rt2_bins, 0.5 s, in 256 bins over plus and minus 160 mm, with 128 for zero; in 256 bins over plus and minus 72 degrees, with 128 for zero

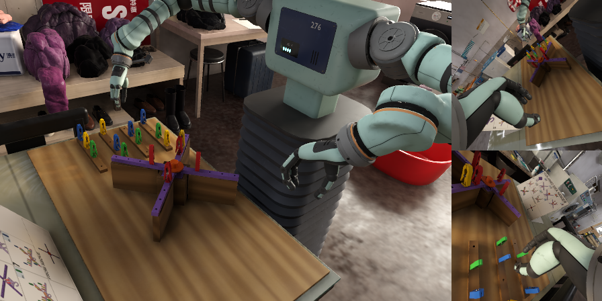R 436 -398 187, -1 0 -100, 77 64 0, 14, tips 13 21 104, 13 58 105, 6 37 62. L 417 336 341, 0 -1 -100, -34 94 -1, 31, tips 12 -18 104, 18 -61 105, 4 -62 105. Base. Camera 831 577 703, -56 -62 -55, -78 62 9

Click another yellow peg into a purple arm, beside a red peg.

0 150 65 86 128 128 72 209 128 128 128 128 128 128 128 128 128 128 128 128 128 128 128 157 128 128 128 128 128 128 128 128 128 128 128 128
